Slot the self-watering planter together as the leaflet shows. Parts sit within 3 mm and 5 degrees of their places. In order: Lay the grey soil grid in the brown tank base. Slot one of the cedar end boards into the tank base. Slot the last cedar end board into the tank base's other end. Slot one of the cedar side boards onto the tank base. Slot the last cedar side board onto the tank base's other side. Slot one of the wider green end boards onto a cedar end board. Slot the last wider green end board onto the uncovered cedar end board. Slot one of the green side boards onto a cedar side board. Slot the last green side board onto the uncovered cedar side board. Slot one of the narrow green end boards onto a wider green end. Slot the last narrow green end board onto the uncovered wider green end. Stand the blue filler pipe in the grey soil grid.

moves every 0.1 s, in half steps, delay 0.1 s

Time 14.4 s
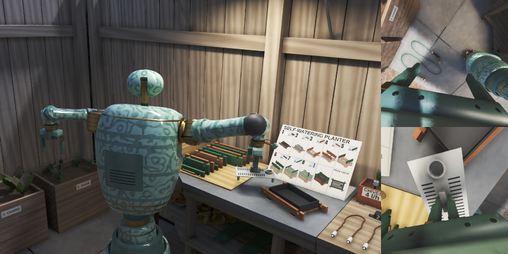C517 R588676652500600500485500401013e566596587 L317680708500600500596500472110e379635742

R541494450500538500500e479490481
R541494450501540499500e479490481
R541494450500540497500e481488485
R539494450499538499500e485490490
R540494449500540500500
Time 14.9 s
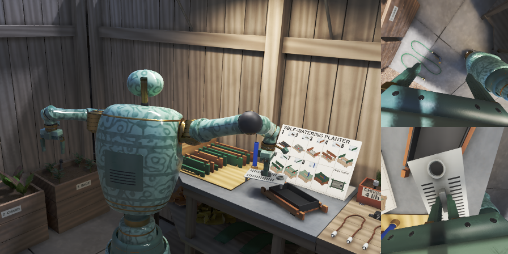C517 R598675640500600500451500413013e561593583 L317680708500600500596500472110e379635742

R541492450500540500500
R541492450500540500500
R540494452499538499500
R540494452499538499500
R537496455499536499500e499502499
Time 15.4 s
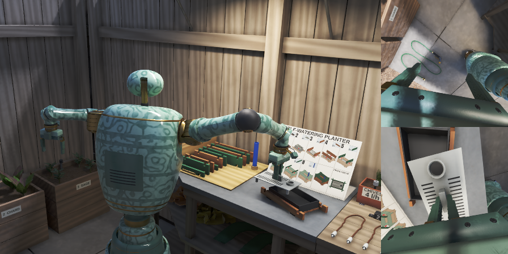C517 R609673627500600500424500435013e559590582 L317680708500600500596500472110e379635742

R531502463500528500500e503506497
R524510473500522500500e504508499
R513514482499514499500e504506502
R507512490499508499500e501502501
hold
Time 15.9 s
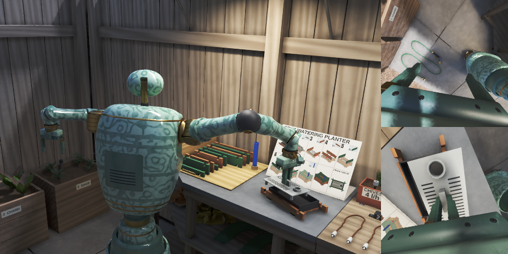C517 R615676619500600499412499453013e560592582 L317680708500600500596500472110e379635742

R500500497
hold
hold
hold
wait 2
R519500509
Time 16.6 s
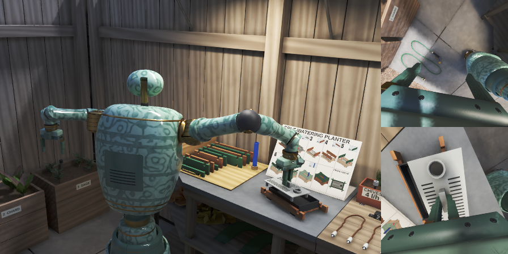C517 R616676619500600499411500453013e560592582 L317680708500600500596500472110e379635742

R540502520
R550504527
R547504524501500499500
R529512514
R510520505
